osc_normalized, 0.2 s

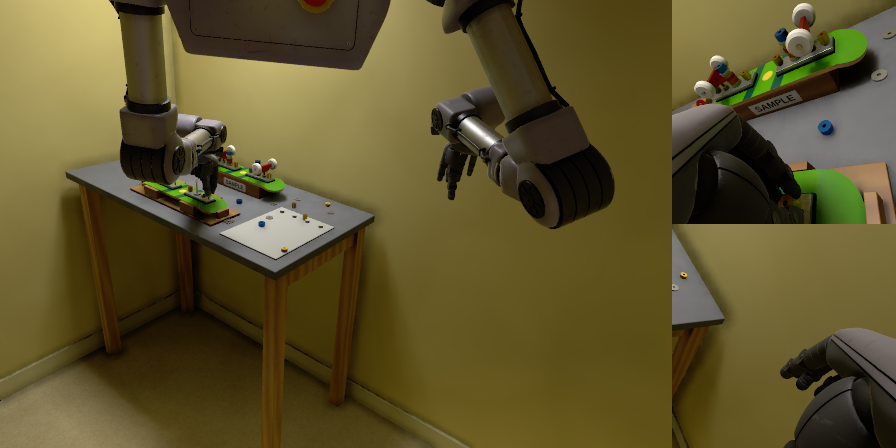R 306 -329 1006, 0 0 -100, 100 0 0, 96, tips 15 -12 123, 26 105 124, 5 106 125, -16 106 122, -40 102 103. L 481 292 854, 0 0 -100, -100 1 0, 5, tips 15 -38 124, 21 -57 125, 5 -58 125, -12 -43 56, -28 -40 50. Base. Camera -693 -130 1348, 90 4 -43, 9 -99 8

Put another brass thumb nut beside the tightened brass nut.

[0.000, 0.000, 0.000, 0.000, 0.000, 0.000, -1.00, 0.000, 0.000, 0.000, 0.000, 0.000, 0.000, 0.000, 0.000, 0.000, 0.000, 0.000, 0.000, 0.000, 0.000, 0.000, -0.002, 0.005, -0.021, 0.000, 0.000, 0.000, 1.00, 0.000, 0.000, 0.000, 0.000, 0.000, 0.000, 0.000, 0.000, 0.000, 0.000, 0.000, 0.000, 0.000, 0.000, 0.000, 0.000, 0.000, 0.000]
